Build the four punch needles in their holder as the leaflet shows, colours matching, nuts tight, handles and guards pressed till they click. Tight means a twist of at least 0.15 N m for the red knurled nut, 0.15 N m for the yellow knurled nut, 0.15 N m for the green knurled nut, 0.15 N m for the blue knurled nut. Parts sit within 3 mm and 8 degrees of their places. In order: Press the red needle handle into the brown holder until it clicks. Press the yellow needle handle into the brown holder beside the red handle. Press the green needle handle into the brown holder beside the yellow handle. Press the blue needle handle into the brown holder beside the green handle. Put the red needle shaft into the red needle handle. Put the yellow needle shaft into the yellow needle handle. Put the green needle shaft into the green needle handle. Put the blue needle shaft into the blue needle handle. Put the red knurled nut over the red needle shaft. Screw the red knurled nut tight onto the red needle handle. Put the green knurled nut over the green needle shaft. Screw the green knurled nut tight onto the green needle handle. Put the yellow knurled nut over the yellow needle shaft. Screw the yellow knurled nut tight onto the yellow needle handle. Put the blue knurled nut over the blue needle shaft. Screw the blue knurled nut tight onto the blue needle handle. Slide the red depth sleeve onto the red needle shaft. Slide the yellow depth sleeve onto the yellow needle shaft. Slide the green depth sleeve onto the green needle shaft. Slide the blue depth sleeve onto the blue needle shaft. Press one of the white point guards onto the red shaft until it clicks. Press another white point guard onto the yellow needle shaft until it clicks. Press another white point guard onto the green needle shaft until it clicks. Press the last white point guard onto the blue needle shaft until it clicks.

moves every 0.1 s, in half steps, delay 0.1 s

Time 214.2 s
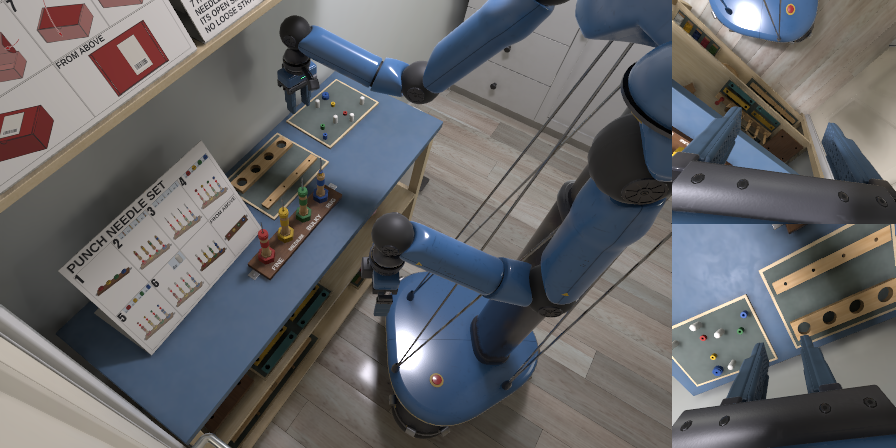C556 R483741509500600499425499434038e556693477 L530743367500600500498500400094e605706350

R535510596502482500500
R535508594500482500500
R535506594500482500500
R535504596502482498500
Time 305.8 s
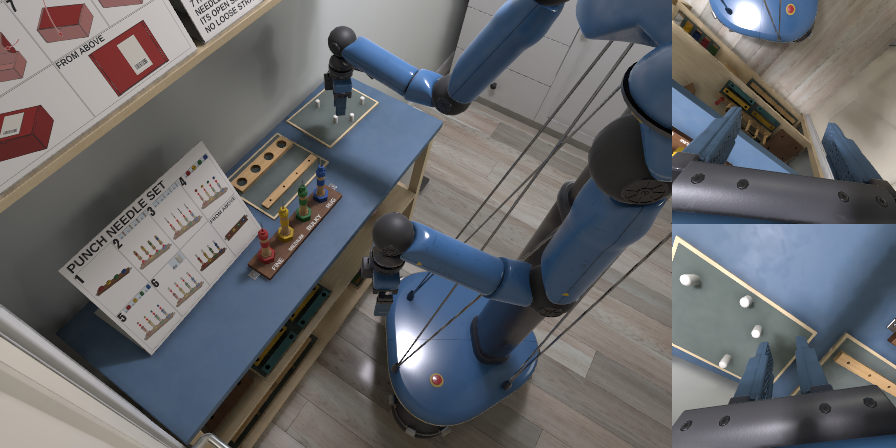C556 R511760525500600499512499401029e575701478 L530743367500600500498500400094e605706350

R493508533
R497500510
hold
hold
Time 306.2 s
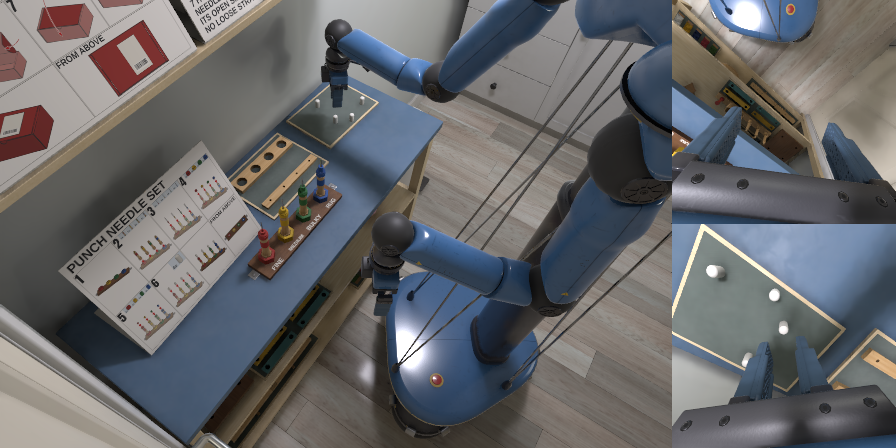C556 R509762534500600499511499401029e571698484 L530743367500600500498500400094e605706350

hold
hold
R500504500 L500504500
R500518500e500518500 L500518500e500518500
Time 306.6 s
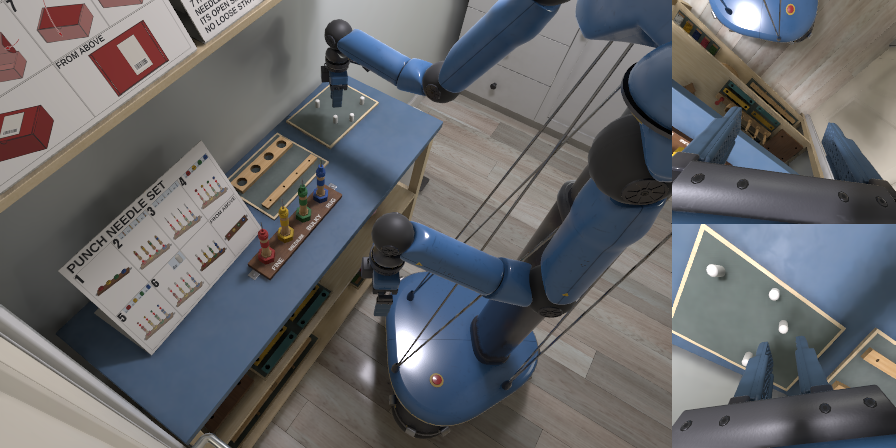C556 R509762534500600500511500401029e571698484 L530743367500600500498500400094e605706350

R502534500e500536500 L502534500e500536500
R500542500e500544500 L500542500e500544500
R498542500e500542502 L500542500e500542500
R500536500e500540500 L500536500e500540500
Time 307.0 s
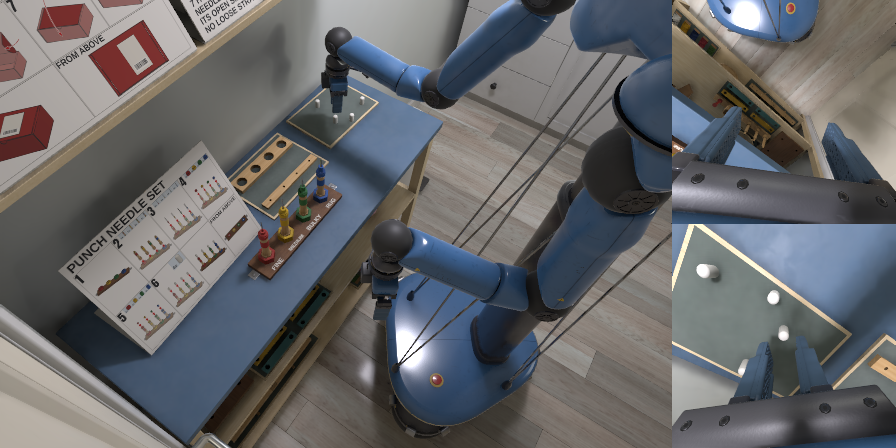C556 R509769534500600500511500401029e571705484 L530750367500600500498500400094e605713350

R500522500e500526500 L500522500e498526500
hold
hold
hold
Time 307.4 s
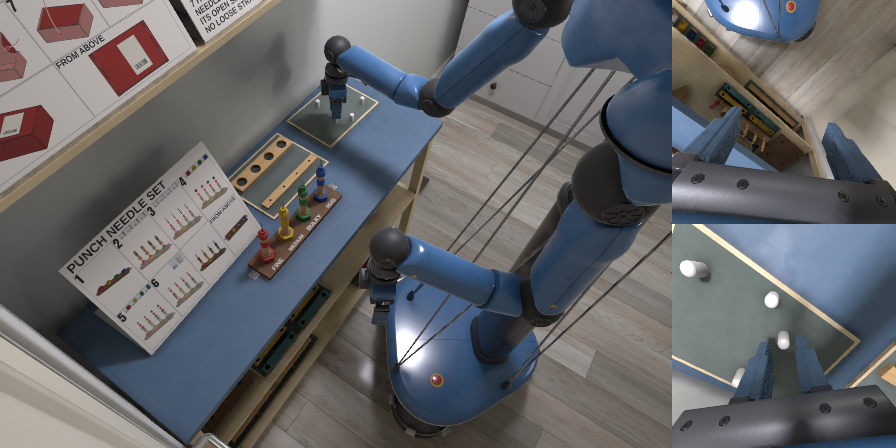C556 R509774534500600500511500401029e571710484 L530755367500600500498500400094e605718350

hold
hold
R500518502
R502534502
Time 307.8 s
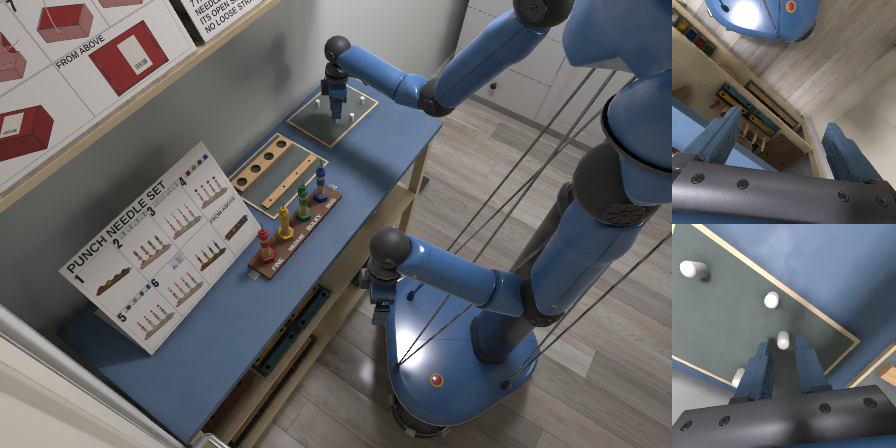C556 R509774534500600500511500401029e571710484 L530755367500600500498500400094e605718350

R502536500
R500530500
R500516500
R500504500
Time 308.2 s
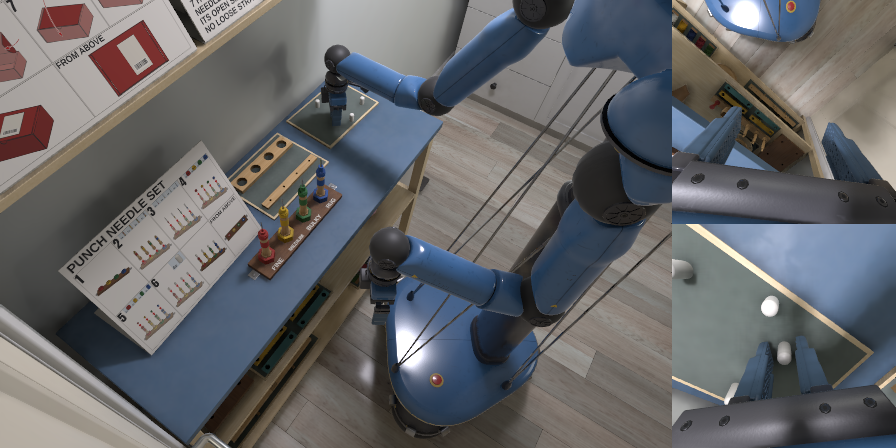C556 R509782535500600500511500401029e570710484 L530755367500600500498500400094e605718350

hold
R500500500500500500471
hold
hold
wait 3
